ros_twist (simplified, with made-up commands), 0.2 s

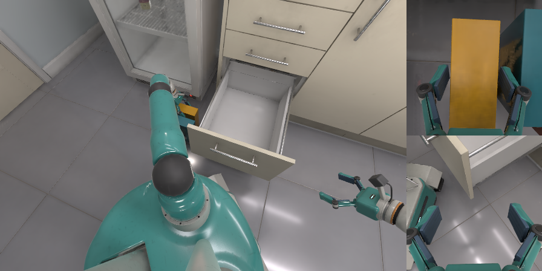R 527 -3 454, -17 72 -67, 98 22 -1, 96. L 238 679 183, 35 -35 -87, -71 -71 0, 74. Camera 86 59 1034, 19 43 -88, 92 -40 0

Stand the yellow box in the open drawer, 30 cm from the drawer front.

right_twist: {linear: {x: 0.000, y: 0.000, z: 0.000}, angular: {x: 0.00, y: 0.00, z: 0.00}}
right_gripper: {position: 0.096}
left_twist: {linear: {x: -0.001, y: -0.001, z: -0.025}, angular: {x: 0.00, y: 0.00, z: 0.00}}
left_gripper: {position: 0.074}
